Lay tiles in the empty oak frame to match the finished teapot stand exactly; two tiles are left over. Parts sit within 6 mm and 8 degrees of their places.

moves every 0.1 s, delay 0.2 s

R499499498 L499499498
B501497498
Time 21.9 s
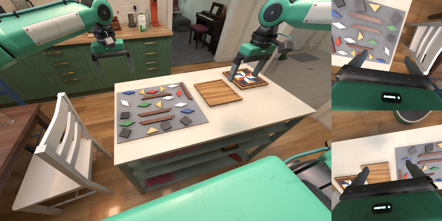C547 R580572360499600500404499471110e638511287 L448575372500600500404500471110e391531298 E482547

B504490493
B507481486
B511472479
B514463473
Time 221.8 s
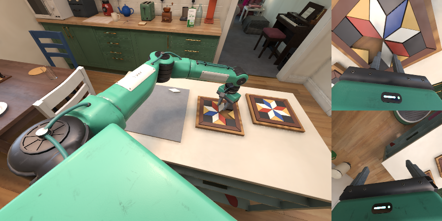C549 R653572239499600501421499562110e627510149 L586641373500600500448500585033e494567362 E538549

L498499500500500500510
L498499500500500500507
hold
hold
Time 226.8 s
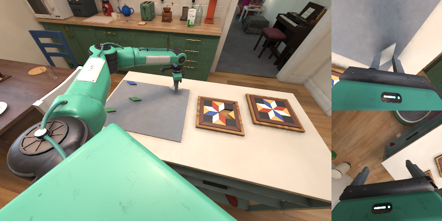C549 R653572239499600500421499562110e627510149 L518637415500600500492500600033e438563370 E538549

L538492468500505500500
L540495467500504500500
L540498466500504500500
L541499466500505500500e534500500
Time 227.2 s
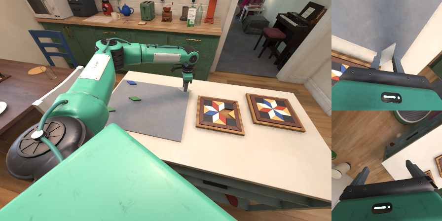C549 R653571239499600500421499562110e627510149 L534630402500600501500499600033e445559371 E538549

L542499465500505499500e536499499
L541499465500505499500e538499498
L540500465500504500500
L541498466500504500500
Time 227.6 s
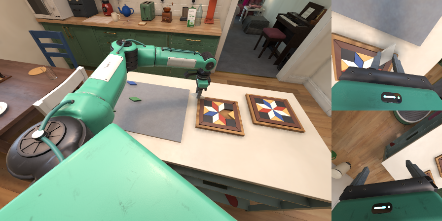C549 R653572239499600501421499562110e627510149 L552630387500600501507499600033e459560371 E538549

L541499466500505499500
L540501466500505499500
L538503468500505500500e542503488
L535505471500504500500e537502487
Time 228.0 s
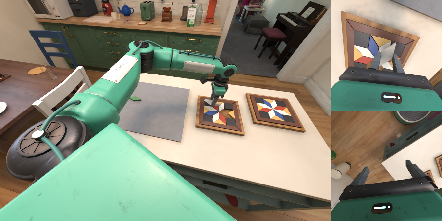C549 R653571239499600501421499562110e626510149 L568630374500600501513499599033e475560369 E538549

L528508476500504499500
L520511481500504499500
L513511488500503499500
L507510494500502500500
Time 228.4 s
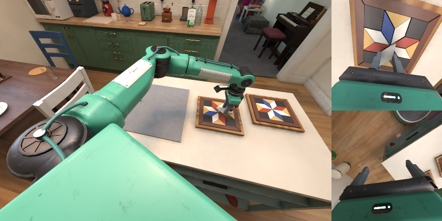C549 R653572239499600501421499562110e626510149 L585634360500600501520500598033e491562364 E538549

L502506497
hold
hold
hold
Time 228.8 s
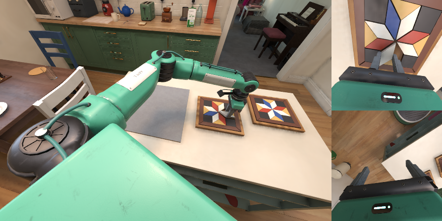C549 R653572239499600501421499562110e626510149 L588638357500600500523500597033e496565361 E538549

L499499500
L499501500
L499503500
L498504500
L498504500
L498504500
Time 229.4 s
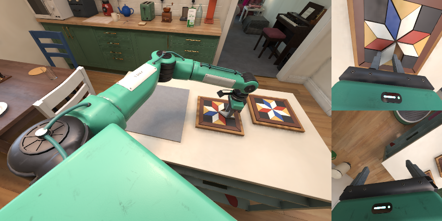C549 R653572239499600501421499562110e627510149 L588639357500600500523500597033e496566361 E538549

L499503500
L499502499
hold
hold
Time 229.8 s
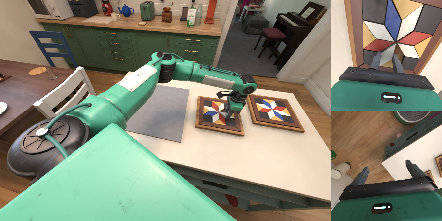C549 R653572239499600501421499562110e627510149 L588641357500600500523500597033e496567361 E538549

hold
L499499499
L500499498
L500499498
L500499499500500500510
L499499499500500500507
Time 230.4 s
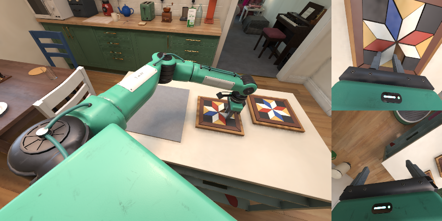C549 R653572239499600501421499562110e627510149 L588641357500600500523500597033e496567361 E538549

hold
hold
hold
hold
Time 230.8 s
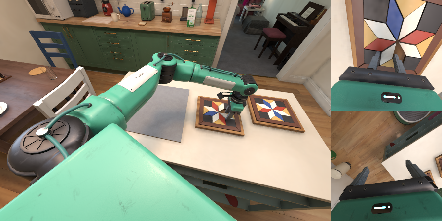C549 R653572239499600501421499562110e626510149 L588641357500600500523500597040e497567361 E538549

L499493500
L497487501500500499504
L490482505e492489505
L480481509500499500500
L470484515
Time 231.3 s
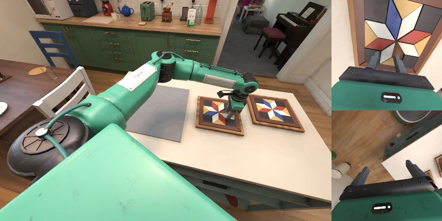C549 R653572239499600501421499562110e626510149 L588638357500600500523500597044e496566361 E538549

L462491519500499500500
L456494523500498500500e459495513
L453497524500498500500e459496511
Re501499503 L452498525500498500500e457497509
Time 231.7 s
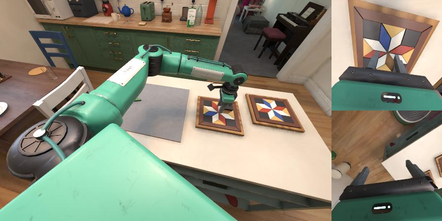C549 R653572239499600501421499562110e627510149 L574632364500600501521499598044e484562366 E538549

L452500524e457497507
L452500523499498501500
L453498525
L452500525500498500500
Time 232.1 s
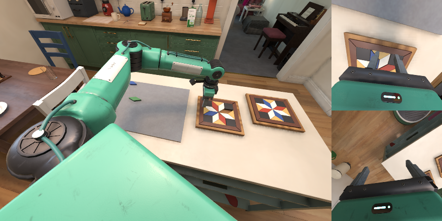C549 R653572239499600501421499562110e627511149 L554632375500600501519499598044e464560371 E538549

L452500525
L453499524500499500500e462497497
L452499524500498500500e463497495
L453499523500498500500e465498494
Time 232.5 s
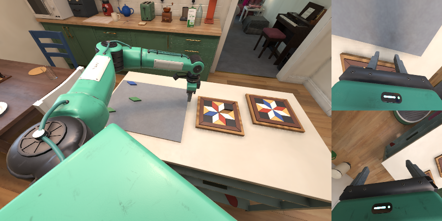C549 R653572239499600501421499562110e627510149 L534632386501600501516499599044e445561371 E538549

L452500524500498501500
L452500525
L453499525500498500500
L453499524
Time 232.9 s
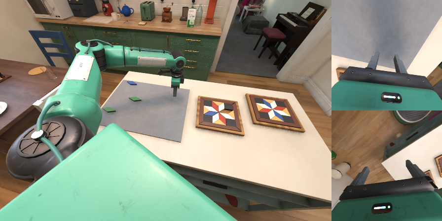C549 R653572239499600501421499562110e627510149 L513632397500600500513499599044e428559368 E538549

L453499524500498500500e474499490
L453499524e476497490
L453499524500498500500e479500490
L453499523e481501491
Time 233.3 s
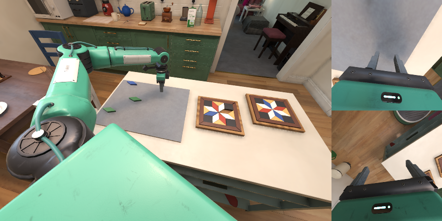C549 R653572239499600501421499562110e627510149 L493632409500600500511500599044e414560363 E538549

L453499523500498501500e483499491
L453499524
L453500524501498500500
L453500524
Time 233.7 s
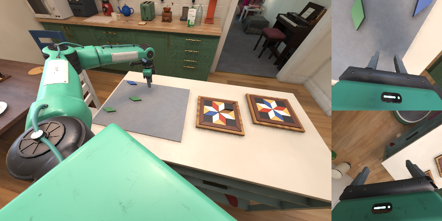C549 R653572239499600501421499562110e627510149 L473632420500600500508500600044e405559359 E538549

L453500524500498500500
L456502522
L460504520501498501500
L467506517501498501500e502499502
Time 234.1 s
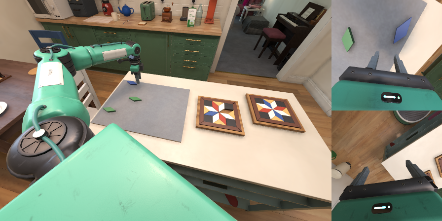C549 R653572239499600501421499562110e627510149 L453632431501600500505500600044e400560356 E538549

L476507512
L484507508500499500500
L490508504
L496504501501499500500
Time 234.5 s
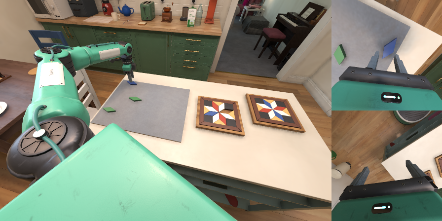C549 R653572239499600501421499562110e627510149 L440636438500600500504500600044e399560355 E538549

hold
hold
hold
hold
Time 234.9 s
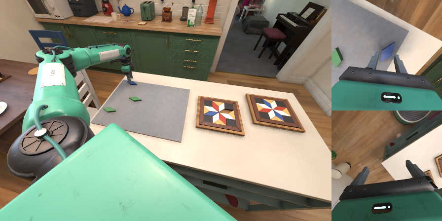C549 R653572239499600500421499562110e627510149 L438638439500600500502500600044e400561355 E538549

hold
L501499499
L501498498
L501498498
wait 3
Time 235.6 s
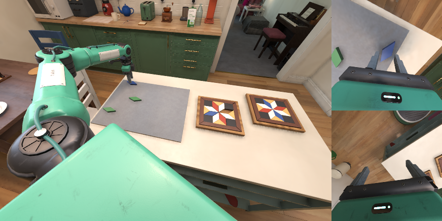C549 R653572239499600500421499562110e627510149 L438637439500600500502500600044e400561355 E538549

L500505499
L500511500
L500511500
L500509499
L500505499
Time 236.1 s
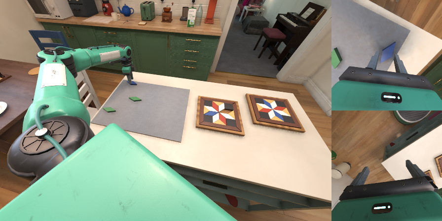C549 R653572239499600500421499562110e627510149 L438640439500600500502500600044e400562356 E538549

L500501499
hold
L500499499500500500460
L500499499500500500460
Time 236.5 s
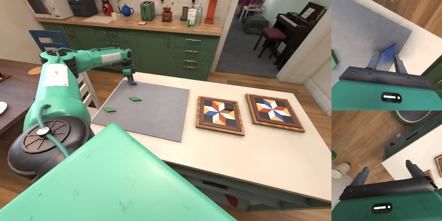C549 R653572239499600500421499562110e627510149 L438643439500600500502500600044e401563356 E538549

L500499499500500500466
hold
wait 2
L500491499
L502481498
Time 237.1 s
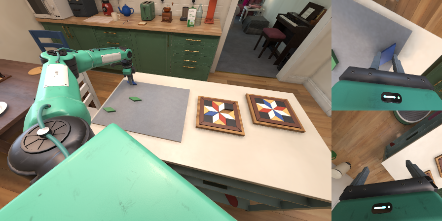C549 R653572239499600500421499562110e627510149 L438643439500600500502500600033e401563356 E538549

L510475494500499500500
L519475489500497500500
L530479485500495500500
L539486481500495500500
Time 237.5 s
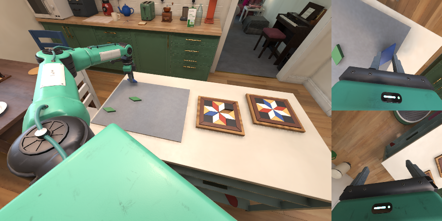C549 R653572239499600500421499562110e627510149 L442635437500600500501500600033e400561355 E538549

L547492478500495500500e509496506
L549496476499495500500e513496508
L550498475499495500500e515497509
L551498475500495499500e518499510
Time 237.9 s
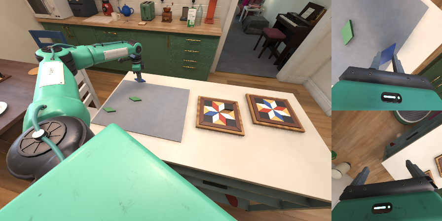C549 R653572239499600500421499562110e627510149 L459631429500600501493499600033e401560356 E538549

L550498475500495499500e520500511
L550499475500495500500e523499512
L549499476500495500500
L550499476500495500500
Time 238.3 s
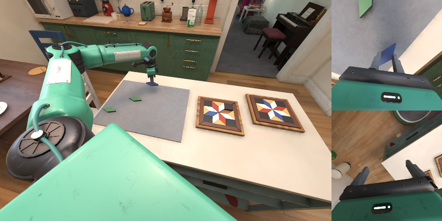C549 R653572239499600500421499562110e627510149 L481630418500600500485500599033e408559360 E538549

L550499476499496499500
L550499475499496499500e535500513
L549499476500495500500e535498511
L550498476501495500500e538499510
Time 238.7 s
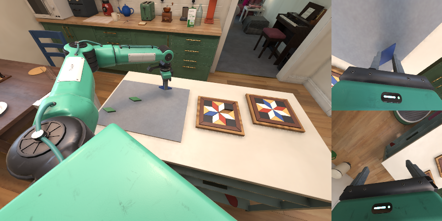C549 R653572239499600500421499562110e627510149 L503630408500600500478500598033e419559365 E538549

L549499476500495500500e540501509
L549499476500495499500e541500508
L550499476500495499500
L549498476500495500500
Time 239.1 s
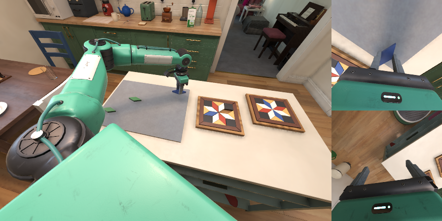C549 R653572239499600500421499562110e627510149 L525630397500600500471500596033e435559370 E538549

L550498475500495500500
L549499476500495499500
L549499476500495499500e547501497
L549499476500495499500e550498495
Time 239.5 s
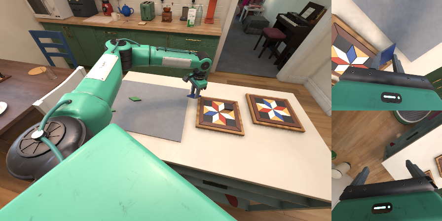C549 R653572239499600500421499562110e627510149 L547630386500600500463500593033e454559371 E538549

L549499477500495499500
L549500476500495500500
L546502478501495500500
L541505480501495499500
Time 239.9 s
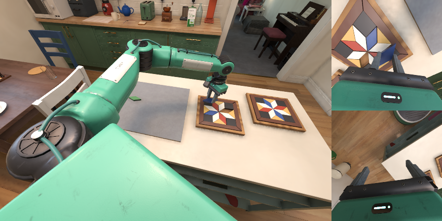C549 R653571239499600500421499562110e626510149 L569629376500600499456500590033e474559369 E538549

L533508484500495499500
L526511487500496499500e529508487
L516512491500497499500e522506490
L508509495500498500500
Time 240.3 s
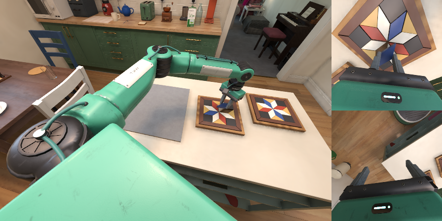C549 R653571239499600501421499562110e626510149 L586633368500600500450500586033e492562363 E538549

L502505498
L499502499
hold
hold
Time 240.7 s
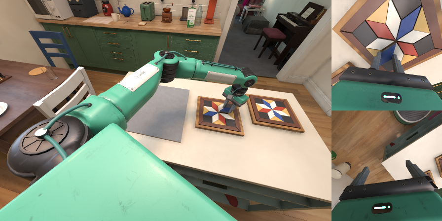C549 R653573239499600501421499562110e627510149 L590638366500600500447500585033e498565360 E538549

hold
hold
L497498501
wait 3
L499500499
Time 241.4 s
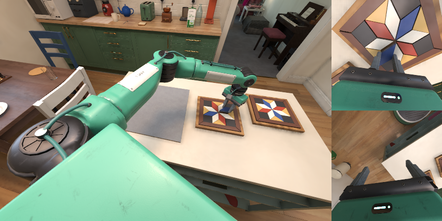C549 R653573239499600501421499562110e627510149 L590638366500600500447500585033e498565360 E538549

L499502499
L498503500
L498504500
L498504500
L499504500
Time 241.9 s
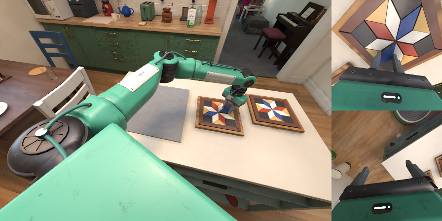C549 R653573239499600501421499562110e627510149 L590639366500600500448500585033e498566360 E538549

L499503500
L499502499
hold
hold
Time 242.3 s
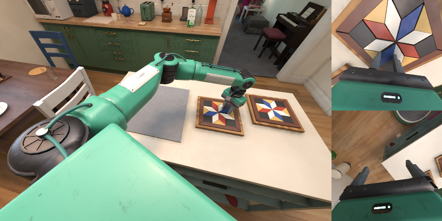C549 R653573239499600501421499562110e627510149 L590641366500600500448500585033e498567360 E538549

L498499500500499500510
L498499500500499500507
hold
hold
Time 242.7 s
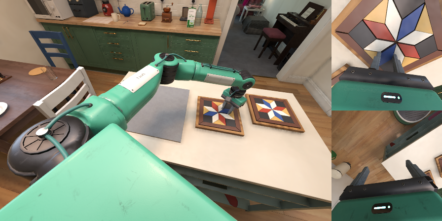C549 R653573239499600501421499562110e627510149 L590641366500600500447500585042e498567360 E538549

hold
hold
Re500503503 L499492500
L498485499500500499540
L495479498500500499540
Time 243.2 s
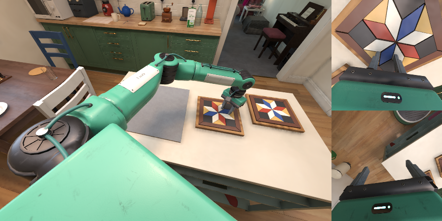C549 R653572239499600501421499562110e627510149 L590641366500600500447500585040e498567360 E538549

L491474497500500500540
L484468493500500500540
L478461491500500500526
L474460490e476478509
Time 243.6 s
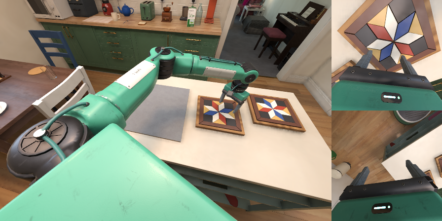C549 R653571239499600501421499562110e626510149 L587630365500600500447500585093e495563362 E538549

L472462488e475477508
L469464487
L467467486
L469473487
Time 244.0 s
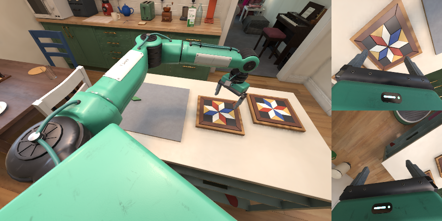C549 R653571239499600501421499562110e626510149 L576613360501600500447500585109e484553366 E538549

L472479489
L479486492
L486493494
L493498497
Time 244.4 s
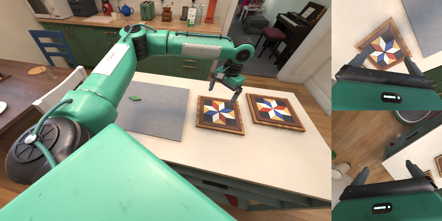C549 R653571239499600501421499562110e627510149 L564602356501600500447500585109e472547369 E538549

L497499499
hold
hold
hold
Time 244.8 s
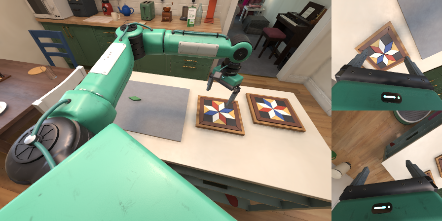C549 R653571239499600501421499562110e627510149 L562601355500600500447500585109e469546369 E538549

hold
hold
hold
hold
